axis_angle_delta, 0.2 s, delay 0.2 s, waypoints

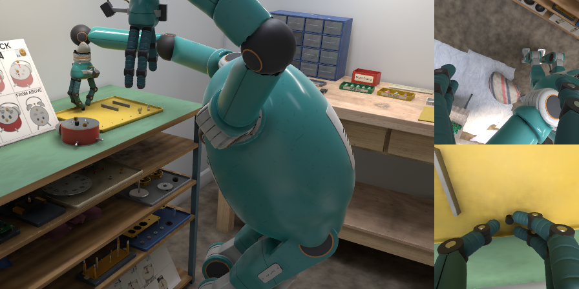R 635 -341 33, 0 0 -100, 50 87 0, 16, tips 0 -17 146, 12 16 146, -12 16 146. L 248 362 328, 0 0 -100, 0 -100 0, 126, tips 0 75 145, 12 -74 147, -12 -74 147. Base. Camera 14 1334 559, 8 -93 -36, -99 -11 6

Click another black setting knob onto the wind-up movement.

right position: 0.0 0.0 -1.0; rotation: 0.01 -0.10 0.99 0.5; gripper: 1.7; thumb: 0.0 0.0 0.0; index: 0.0 0.0 0.1; middle: 0.0 0.0 0.0
left position: 0.0 0.0 0.0
base: 0.0 0.0 0.0
